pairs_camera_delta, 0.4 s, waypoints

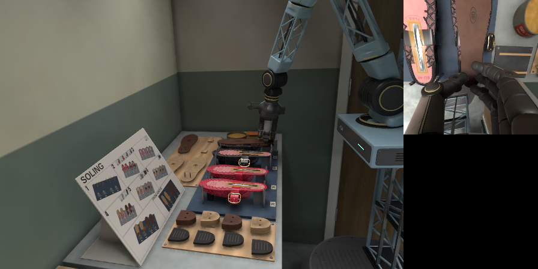R 303 8 1415, -3 89 45, 25 -43 87, 17, tips 0 -18 175, 30 9 175, 0 22 179, -30 10 176. Camera 604, -6 -94 -33

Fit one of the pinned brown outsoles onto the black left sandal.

position x=+1 y=+7 z=+3 rotation rx=+0.0 ry=-0.1 rz=+0.2 grip=-15 thumb thumb_x=+0 thumb_y=+10 thumb_z=-4 index index_x=+0 index_y=+0 index_z=+0 middle middle_x=+0 middle_y=-18 middle_z=-7 ring ring_x=+0 ring_y=+0 ring_z=+0
